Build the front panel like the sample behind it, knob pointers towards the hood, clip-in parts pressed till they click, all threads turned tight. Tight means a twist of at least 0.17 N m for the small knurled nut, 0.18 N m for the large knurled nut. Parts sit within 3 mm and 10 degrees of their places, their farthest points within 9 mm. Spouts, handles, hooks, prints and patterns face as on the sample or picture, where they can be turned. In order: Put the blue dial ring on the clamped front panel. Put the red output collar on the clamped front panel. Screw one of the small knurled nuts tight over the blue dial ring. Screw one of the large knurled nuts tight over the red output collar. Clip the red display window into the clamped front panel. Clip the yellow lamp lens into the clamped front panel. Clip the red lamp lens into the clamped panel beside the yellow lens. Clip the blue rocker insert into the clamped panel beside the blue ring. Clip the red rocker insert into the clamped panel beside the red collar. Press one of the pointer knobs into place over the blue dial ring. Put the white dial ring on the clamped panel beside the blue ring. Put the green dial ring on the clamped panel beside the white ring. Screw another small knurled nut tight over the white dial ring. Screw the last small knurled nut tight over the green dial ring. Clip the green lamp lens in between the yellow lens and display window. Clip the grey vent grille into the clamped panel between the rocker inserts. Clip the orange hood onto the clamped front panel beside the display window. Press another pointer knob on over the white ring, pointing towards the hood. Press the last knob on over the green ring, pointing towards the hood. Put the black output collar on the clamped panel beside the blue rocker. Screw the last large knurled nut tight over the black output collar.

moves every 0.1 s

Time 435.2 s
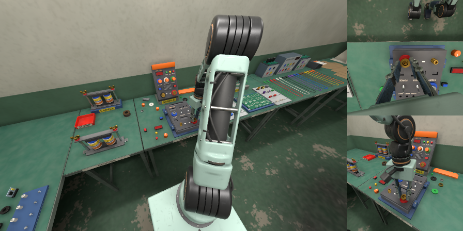C546 R533646388500600500412500452030e526519322

R501501501499554499500
R501501501499554499500
R501501501500554499500
R501501501500554499500
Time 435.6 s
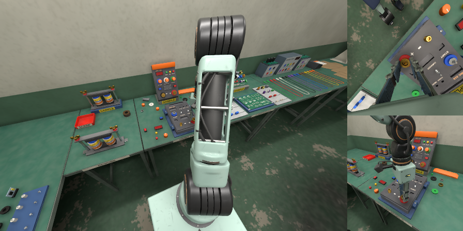C546 R533646388499600500405499532030e520519324

R502501501500555499500
R502501501500555498500
R502501501499554498500
R502501500499554498500
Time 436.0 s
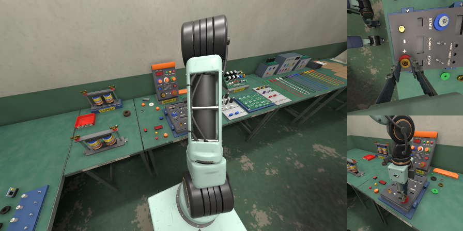C546 R533646388499600500459499591030e513520324

R502501500499555498500
R502501500499556499500
R503501500499555499500
R503501500499554499500
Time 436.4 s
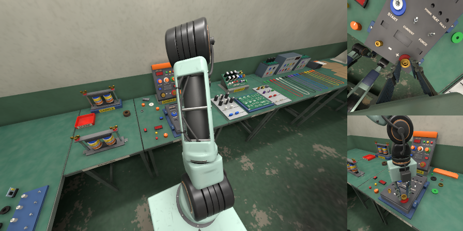C546 R533646388499600501540499591030e505521325

R503501500499555499500
R503501500499555499500
R503501500499555499500
R503501500499554499500
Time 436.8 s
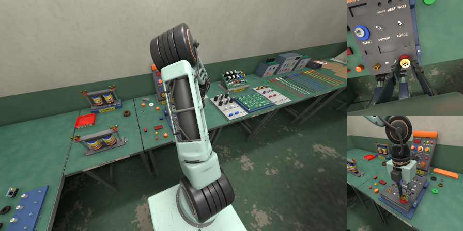C546 R533646388499600501595500531030e497525327

R503501499499552499500
R503501499499548499500e486509505
R503501499499529499500
hold
